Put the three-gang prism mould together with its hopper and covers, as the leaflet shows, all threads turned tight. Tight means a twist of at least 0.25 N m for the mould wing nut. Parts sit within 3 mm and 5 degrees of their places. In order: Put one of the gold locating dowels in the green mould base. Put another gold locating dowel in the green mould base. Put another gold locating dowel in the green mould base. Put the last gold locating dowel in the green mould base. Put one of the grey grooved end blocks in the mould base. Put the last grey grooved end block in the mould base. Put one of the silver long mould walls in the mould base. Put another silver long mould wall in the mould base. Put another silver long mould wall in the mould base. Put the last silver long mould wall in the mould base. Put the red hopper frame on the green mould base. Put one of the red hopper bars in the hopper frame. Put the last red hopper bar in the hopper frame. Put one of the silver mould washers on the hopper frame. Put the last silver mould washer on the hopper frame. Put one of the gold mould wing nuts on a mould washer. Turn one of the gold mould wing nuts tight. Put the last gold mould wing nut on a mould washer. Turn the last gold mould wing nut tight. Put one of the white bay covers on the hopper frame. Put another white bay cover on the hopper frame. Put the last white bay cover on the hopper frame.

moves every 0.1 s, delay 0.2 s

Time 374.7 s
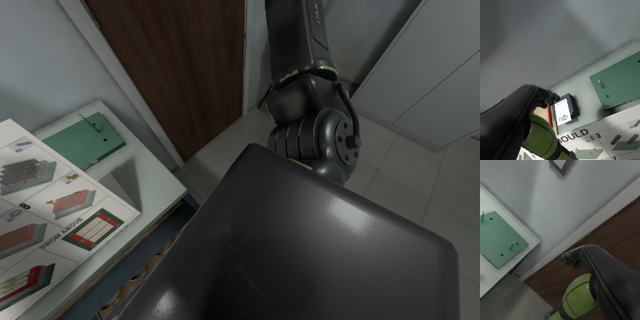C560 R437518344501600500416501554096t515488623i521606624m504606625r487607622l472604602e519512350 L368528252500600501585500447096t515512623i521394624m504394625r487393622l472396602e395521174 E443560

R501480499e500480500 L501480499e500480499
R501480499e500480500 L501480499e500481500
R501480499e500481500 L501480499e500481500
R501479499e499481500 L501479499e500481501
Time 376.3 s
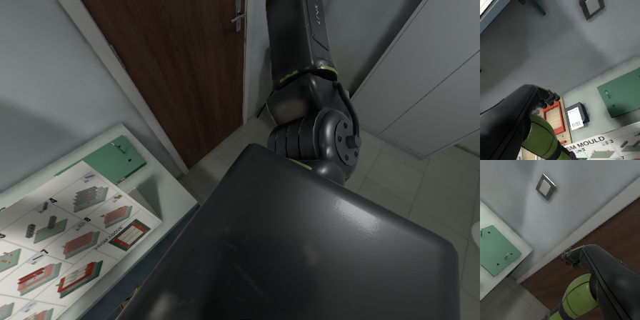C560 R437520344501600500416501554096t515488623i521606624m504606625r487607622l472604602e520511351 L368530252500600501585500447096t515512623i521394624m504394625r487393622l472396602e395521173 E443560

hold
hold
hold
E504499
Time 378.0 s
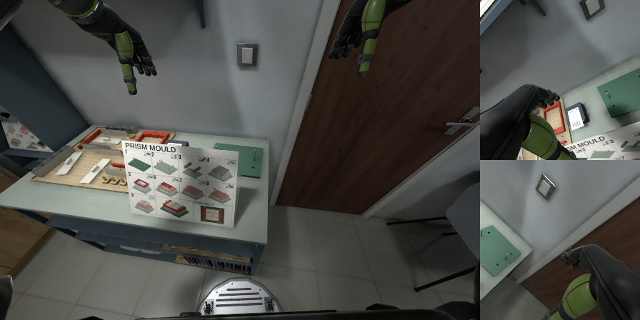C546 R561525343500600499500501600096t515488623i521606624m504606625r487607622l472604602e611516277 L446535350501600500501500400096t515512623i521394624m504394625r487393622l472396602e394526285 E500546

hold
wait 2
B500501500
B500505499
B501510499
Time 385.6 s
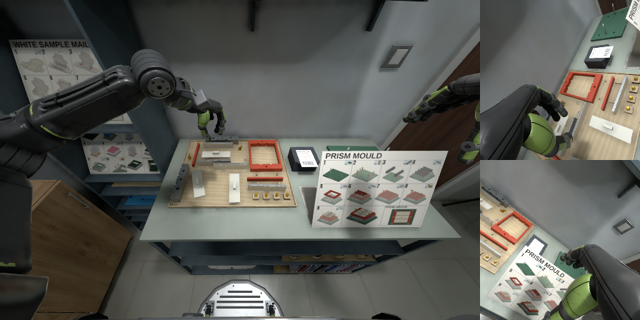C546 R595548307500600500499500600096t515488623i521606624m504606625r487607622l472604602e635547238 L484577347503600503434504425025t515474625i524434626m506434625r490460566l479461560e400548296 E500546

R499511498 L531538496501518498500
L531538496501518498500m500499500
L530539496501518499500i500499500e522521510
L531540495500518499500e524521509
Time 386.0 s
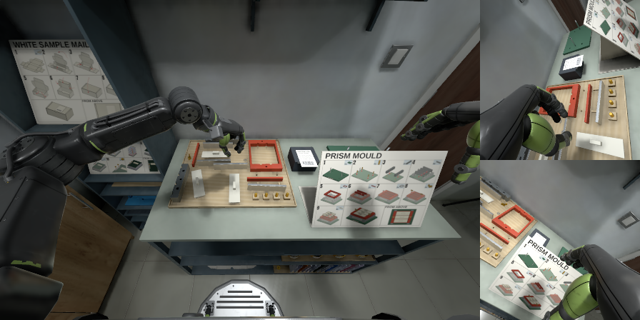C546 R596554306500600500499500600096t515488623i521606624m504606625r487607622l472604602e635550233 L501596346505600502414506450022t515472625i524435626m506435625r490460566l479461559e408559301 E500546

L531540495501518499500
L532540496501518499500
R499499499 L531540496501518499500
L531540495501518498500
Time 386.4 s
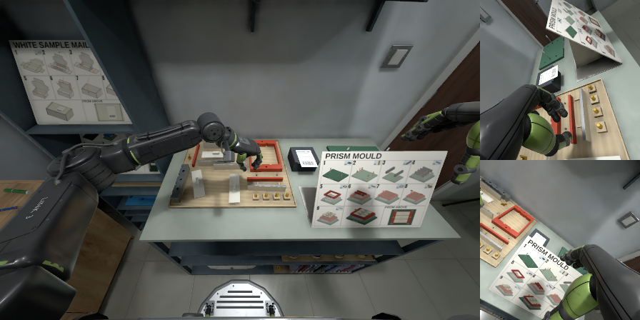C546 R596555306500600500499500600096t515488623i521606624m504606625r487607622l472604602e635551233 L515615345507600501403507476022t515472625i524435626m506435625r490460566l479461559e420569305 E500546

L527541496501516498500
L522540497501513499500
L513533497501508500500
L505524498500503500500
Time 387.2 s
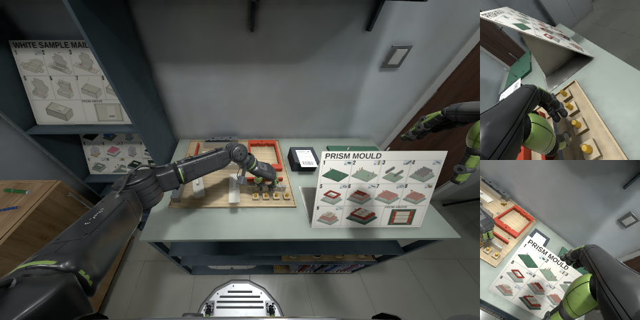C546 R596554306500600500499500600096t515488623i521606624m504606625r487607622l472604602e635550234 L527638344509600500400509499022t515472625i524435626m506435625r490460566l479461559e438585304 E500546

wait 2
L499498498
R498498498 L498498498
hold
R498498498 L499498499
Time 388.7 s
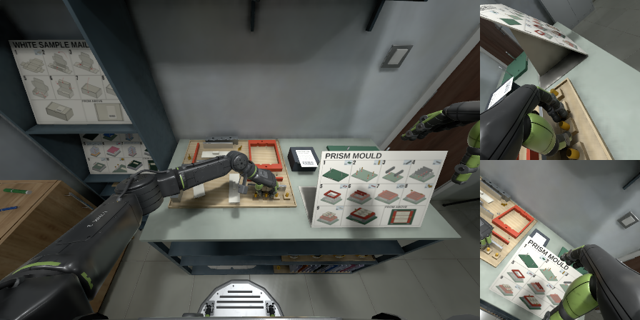C546 R596554306500600500499500600096t515488623i521606624m504606625r487607622l472604602e635550234 L528645340510600500400510498022t515472625i524435626m506435625r490460566l479461559e437588302 E500546

hold
Lt500494500i500506500m500504500
hold
L499499499t500494500i500506500m500504500
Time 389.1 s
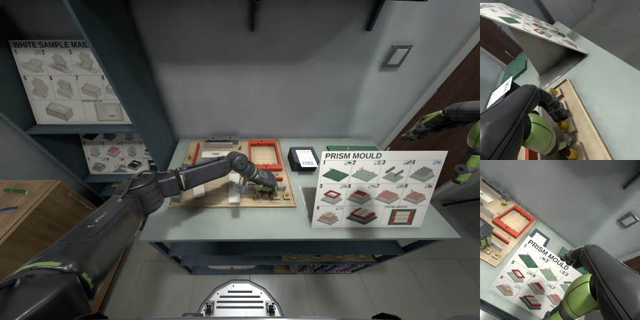C546 R596554306500600500499500600096t515488623i521606624m504606625r487607622l472604602e635550234 L528645340509600500400509498017t515469625i524438626m506437625r490460566l479461559e438588302 E500546

Lt500495500i500506500m500505500
Lt500495500i500506500
Lt500495500i500507500m500505500
Lt500497499i500502499m500501499
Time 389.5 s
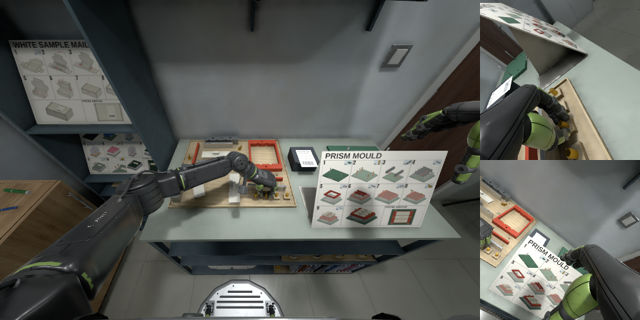C546 R596554306500600500499500600096t515488623i521606624m504606625r487607622l472604602e635550234 L528645340510600500400509498006t515464625i524444626m506441625r490460566l479461559e438588302 E500546

Lt501491497i499504498m500504498r500500499l500500499
Lt501485494i498505497m500507497r500500497l501500497
Lt502483493i498507497m500508496
L499498499t501484494i498507497m499510496r500500497l501499497
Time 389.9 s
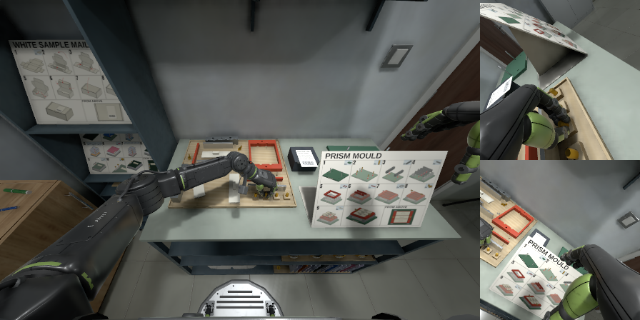C546 R596554306500600500499500600096t515488623i521606624m504606625r487607622l472604602e635550234 L528645340509600500400509498002t516461624i524447625m506442625r490460564l479461557e438588302 E500546

L499493499t501488496i499506498m499509496r500500497
L499487499t500491497i499504499m500508497r500500497l500500498
L499482499t500490497r500500497l500500498
L497477499l500500498
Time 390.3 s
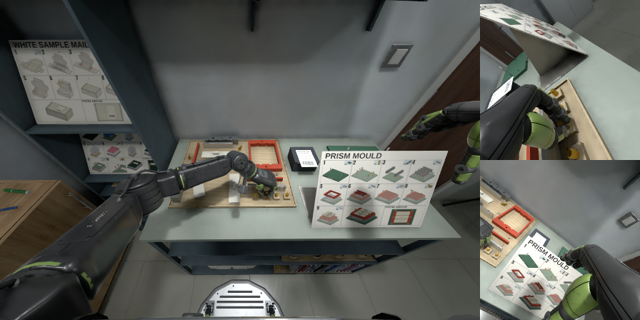C546 R596554306500600500499500600096t515488623i521606624m504606625r487607622l472604602e635550234 L528642340509600500400509498001t516461624i524448625m506442625r491460560l479460555e437587303 E500546

L490469498500497500500r500499497l500499498
L480463497500493500500
L469463495500490500500t500488496m499508496l500499498e463478500
L461466493500487500500t501487495i499504498m499509495r499499499e456478495
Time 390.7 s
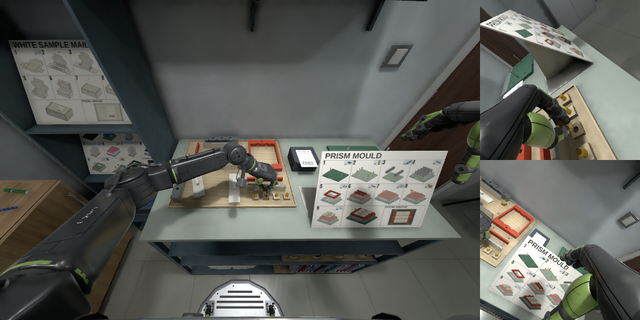C546 R595554306500600500499500600096t515488623i521606624m504606625r487607622l472604602e635550234 L524630339509600500401509493002t516461624i524448625m507442626r491459557l479460552e429581304 E500546

L458467492500486500500t501485494i499505498m499510495l500499499e455480490
L458468492500486500500r499499499e458480487
L458468492499486500500i498505498r500498499e461482484
L458468493499486500500m500510495e462483481
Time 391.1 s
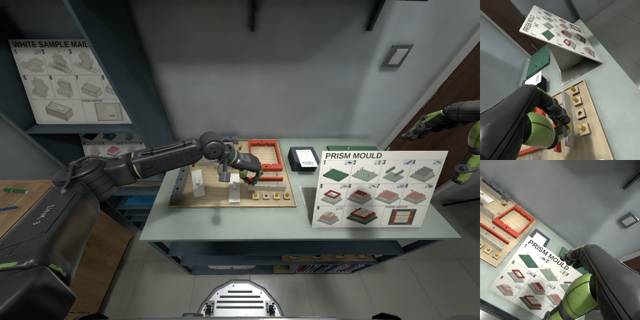C546 R596554306500600500499500600096t515488623i521606624m504606625r487607622l472604602e635550234 L504614336509600503405510470000t516460624i524448625m506442625r490458556l478458551e410571300 E500546

L458468493500486500500
L457468492500486500500
L457467492500486500500
L457467493499486501500
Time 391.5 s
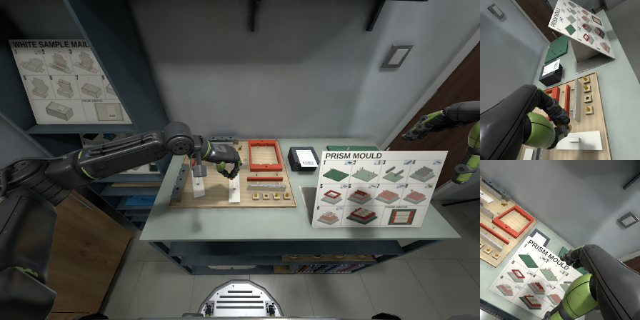C546 R596554306500600500499500600096t515488623i521606624m504606625r487607622l472604602e635550234 L486600333509599505414510450000t516460624i523448625m506442625r490457556l478458551e393564290 E500546

L458468493499486501500
L458468492500486500500
L458468492500486500500
L458468493499486500500
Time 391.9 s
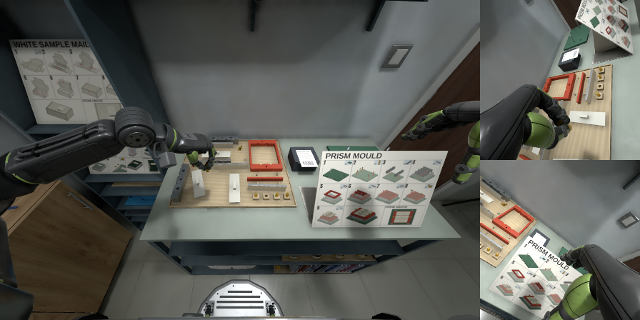C546 R596554306500600500499500600096t515488623i521606624m504606625r487607622l472604602e635550234 L470588330508600507425510435000t516460624i523448625m506442625r490457556l478458551e381557277 E500546

Re501500500 L457468493499486500500t499486494e483484469
L458468492500486501500
L458468492500486501500
L458469492499486500500
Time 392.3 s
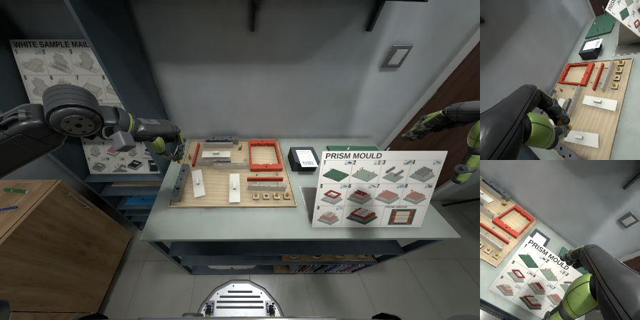C546 R596554306500600500499500600096t515488623i521606624m504606625r487607622l472604602e636550234 L451574327506600508441510420000t515460624i523448625m506442625r490457556l478458551e374551263 E500546

L459473493500486500500
L462480493500487500500t500486495i499503499
L475496495499492501500
L489510498500497501500
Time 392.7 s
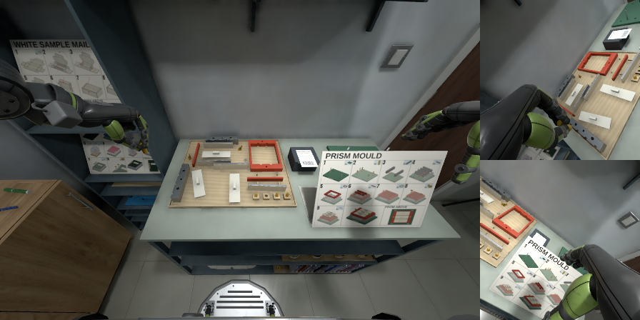C546 R596554306500600500499500600096t515488623i521606624m504606625r487607622l472604602e636550234 L434563324505600509459510409000t515460623i523449625m506442625r490457556l478458551e370548252 E500546

L497511500
hold
hold
hold
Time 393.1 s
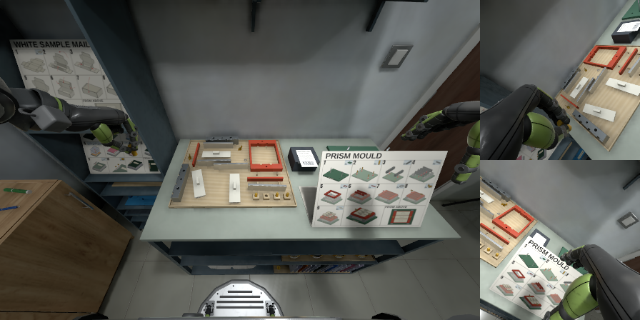C546 R596554306500600500499500600096t515488623i521606624m504606625r487607622l472604602e636550234 L431567324504600509461510408000t515460624i523448625m506442625r490457556l478458551e369549248 E500546

hold
L500499499
L501500499
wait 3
E507500
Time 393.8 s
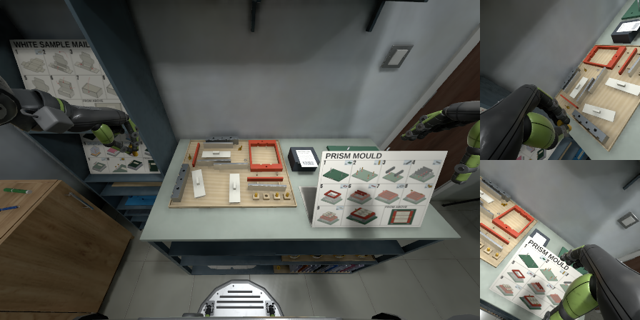C546 R596554306500600500499500600096t515488623i521606624m504606625r487607622l472604602e636550234 L431567324504600509461510408000t515460624i523448625m506442625r490457556l478458551e369549249 E500546

E528499
E558497
E591496
Lt499487495i500502499m499512494 E619495
E637494
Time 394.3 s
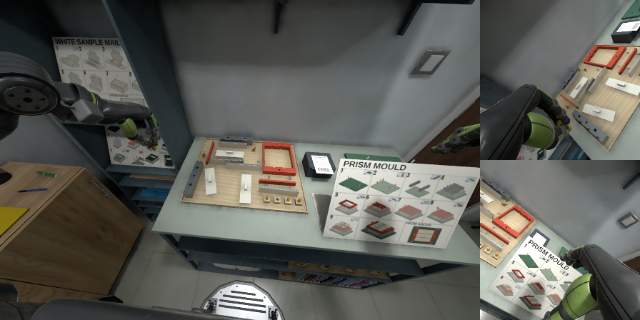C545 R613554278500600500526500597096t515488623i521606624m504606625r487607622l472604602e632551198 L459567339506600508438510422000t515460624i523448625m506442625r490457556l478458551e379550283 E515545

E644494
E638494
E621495
E593496
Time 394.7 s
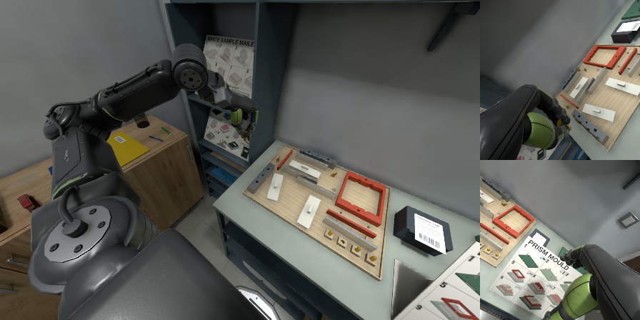C544 R622555204500600500577500564096t515488623i521606624m504606625r487607622l472604602e591551128 L531568343509600503405510472000t515460624i524449625m505442625r490457556l478458551e434550343 E551544

E558498
hold
hold
Lm501512493
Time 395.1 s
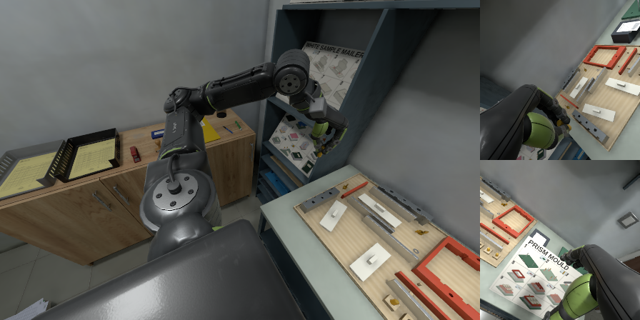C543 R612555174500600500590500543096t515488623i521606624m504606625r487607622l472604602e564551108 L560568331510600500401510497000t515460624i524449625m505442625r490457556l478458551e465550356 E565543

hold
hold
Lt498487495m499512495
hold
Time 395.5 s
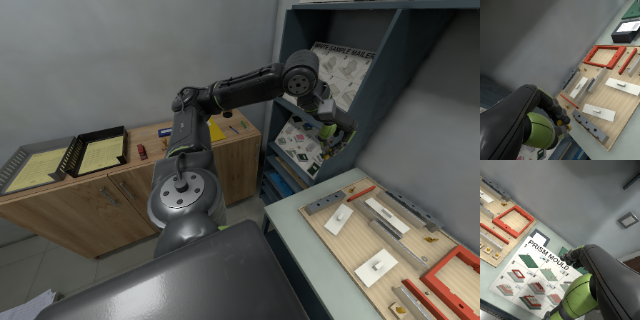C543 R611555173500600500591500542096t515488623i521606624m504606625r487607622l472604602e562551107 L561568331510600500400510498000t515460624i524449624m507442625r490457556l478458551e467550357 E566543

B501496495
Lm500513493 B502488485
B503477472
B504467459
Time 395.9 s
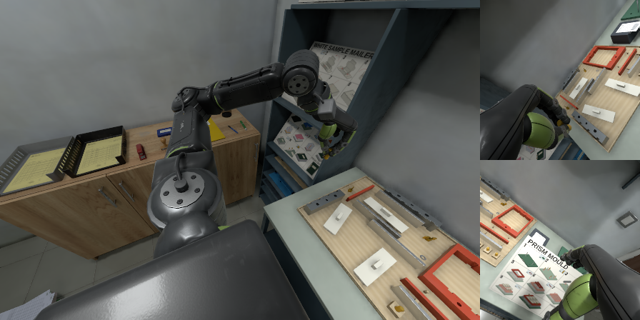C543 R612554173500600500591500542096t515488623i521606624m504606625r487607622l472604602e563551106 L561568330510600500401510498000t515460624i524449624m506442625r490457556l478458551e467550355 E566543

Li499501500m499512494 B505459448
B506452440
B506446433
Lm500513493 B506443428
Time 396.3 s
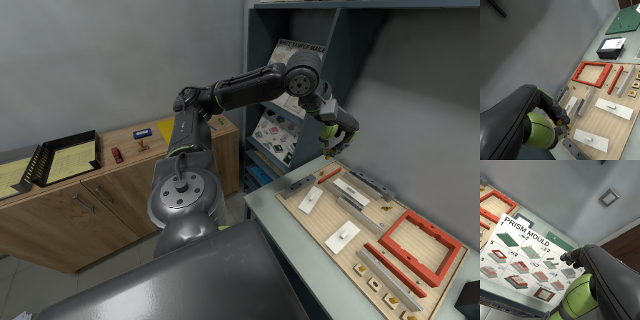C543 R612555172500600500591500541096t515488623i521606624m504606625r487607622l472604602e563552111 L561568330510600500400510498000t515460624i523448625m505442625r490457556l478458551e462550358 E566543

B506441426
B506441426
Li500502499m500512494 B506442428
B506446432
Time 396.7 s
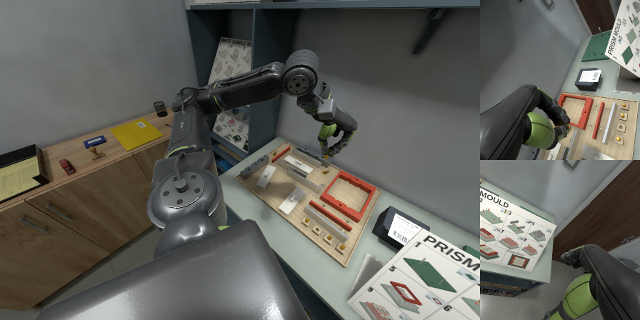C543 R611555173500600500591500542096t515488623i521606624m504606625r487607622l472604602e561552107 L560568331509600500400509498000t515460624i523448625m505442625r490457556l478458551e466550356 E566543

B505451439
B505458447
B504467457
B503476469
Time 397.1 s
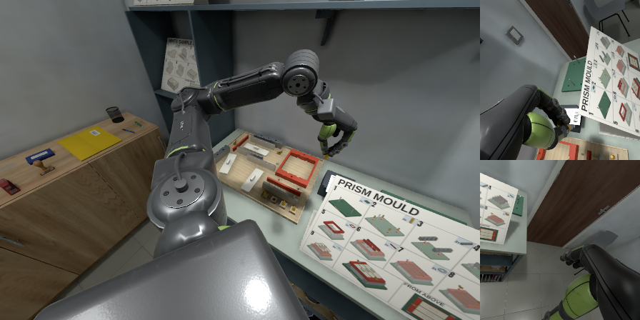C543 R611556173500600500591500542096t515488623i521606624m504606625r487607622l472604602e561552108 L560568331509600501400509498000t515460624i524449625m505442625r490457556l478458551e465550358 E566543

B502486482
B502494492
Li499501500m500513493 B507497491
B516494481
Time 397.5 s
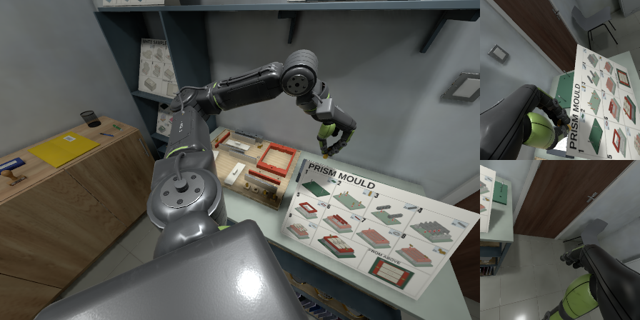C543 R611555174500600500591500542096t515488623i521606624m504606625r487607622l472604602e562551108 L561568331510600500400510498000t515460624i524449625m505442625r490457556l478458551e465550357 E566543

B525489467
L508500498500500501500 B533484455
L507500497 B541480444
Lt498488496i499505498m499512494 B547476436
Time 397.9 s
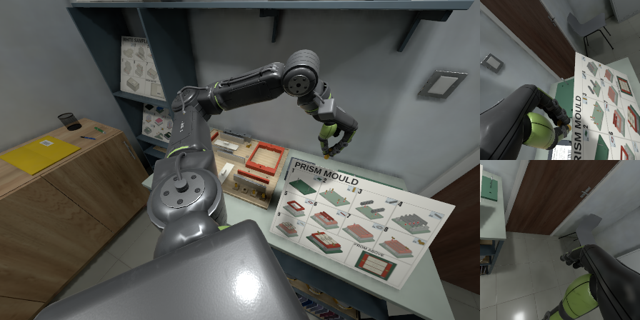C543 R612555173500600500591500542096t515488623i521606624m504606625r487607622l472604602e564551108 L562568331510600500400510498000t515460624i523449625m506442625r490457556l478458551e463550355 E566543

Lt498492497i499503498m499509496 B550474431
B552473427
Lt498491497m500510496 B554472425
B554472426
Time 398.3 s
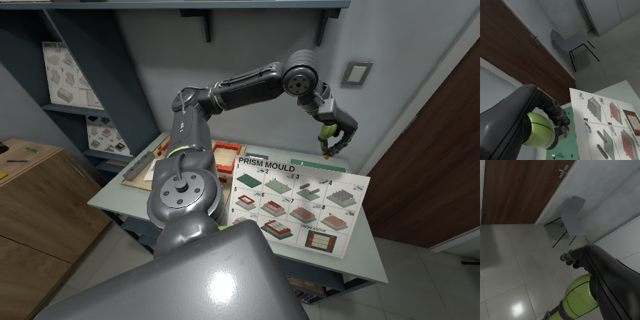C543 R611555173500600500591500542096t515488623i521606624m504606625r487607622l472604602e562551109 L561568331509600500400509498000t515461624i523450624m505442625r490457556l478458551e459550355 E566543

B551473430
Lt499490497m500510495 B547476435
Lt499489496 B542479442
Lm500511494 B535483452
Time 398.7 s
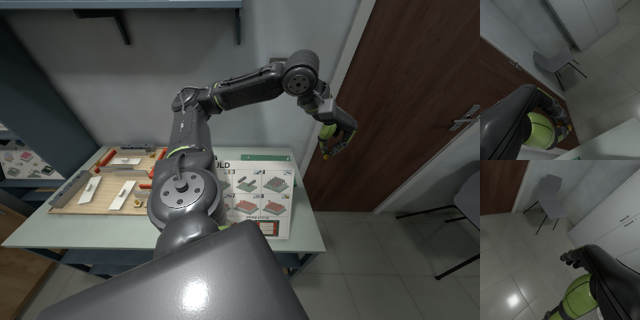C543 R611555173499600500591501542096t515488623i521606624m504606625r487607622l472604602e561551107 L560568331509600500400509498000t514461624i523450624m505442625r490457556l478458551e465550356 E566543

B527487463
Lt499489496 B518491475
Lt499488496 B508496488
Li500502499
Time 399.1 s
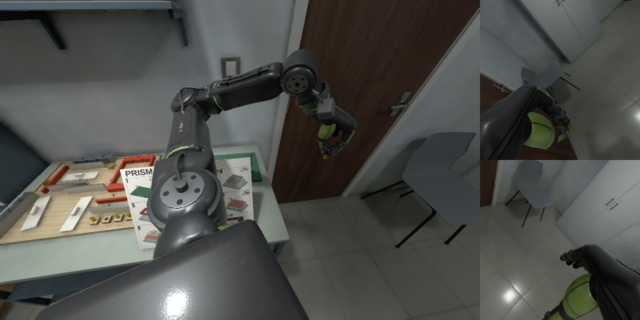C543 R611555172500600500591500542096t515488623i521606624m504606625r487607622l472604602e560552107 L560568330509600500400509498000t514461624i523450624m506442625r490457556l478458551e464550357 E566543

hold
Lt499487495i499503499m500512494
hold
hold
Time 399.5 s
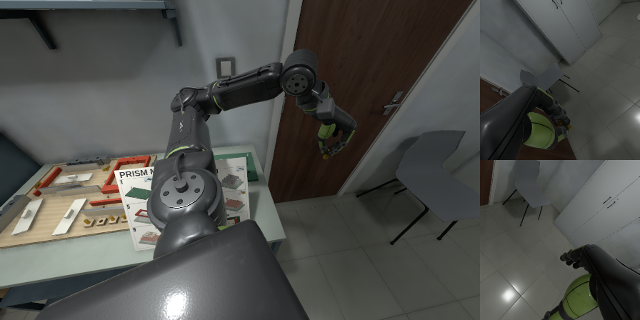C543 R611555173500600500591500542096t515488623i521606624m504606625r487607622l472604602e563552107 L561568331510600500400510498000t514461624i523450624m506442625r490457556l478458551e467550357 E566543

Lt500486495
hold
hold
L493504509500497500500
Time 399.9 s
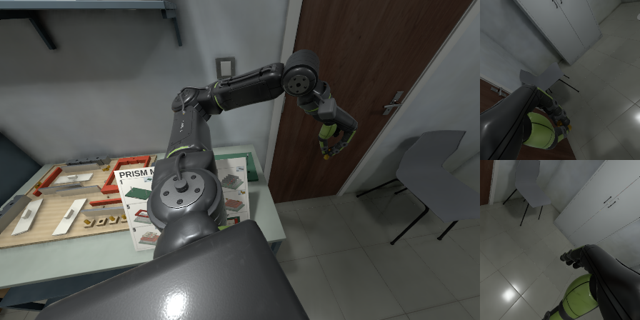C543 R611555173500600500591500542096t515488623i521606624m504606625r487607622l472604602e562551107 L561568331509600500400509498000t514461624i523451624m506442625r490457556l478458551e466550357 E566543

L487511519500493500500
L482517528500489500500
L478521534500486500500
L476523537500485500500
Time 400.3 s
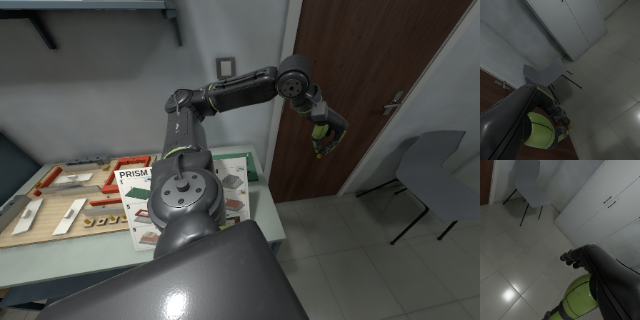C543 R611555173500600500591500542096t515488623i521606624m504606625r487607622l472604602e562551107 L556573338509600501401509488000t514461624i523451624m506442625r490457556l478458551e459551355 E566543

L475523538500484500500
L475524539501484500500
L476525539501485500500
L476525538500485500500
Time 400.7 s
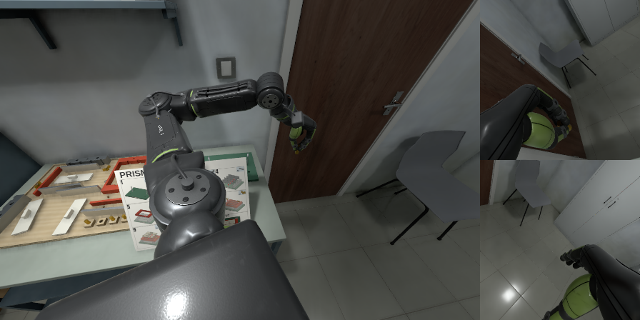C543 R611555173500600500591500542096t515488623i521606624m504606625r487607622l472604602e562551107 L546583355509600503407509465000t514461624i523451624m506442625r490457556l478458551e444550348 E566543

L477525538500485500500e484500490
L477525538501485500500
L477525538501484500500
L476527537500484500500
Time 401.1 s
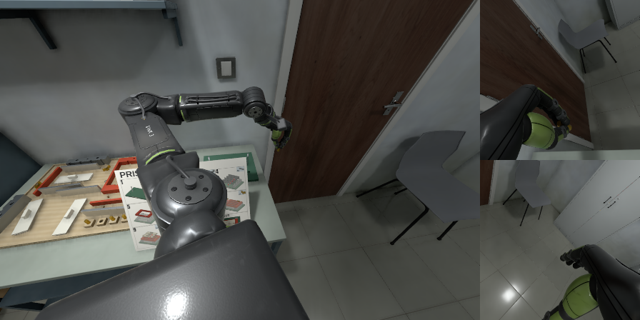C543 R611555173500600500591500542096t515488623i521606624m504606625r487607622l472604602e562551107 L534596374508600505419509442000t514461624i523451624m506442625r490457556l478458551e437550343 E566543

L477527537500485500500
L478527537501486501500
L478528536501486501500
L478528536501485500500
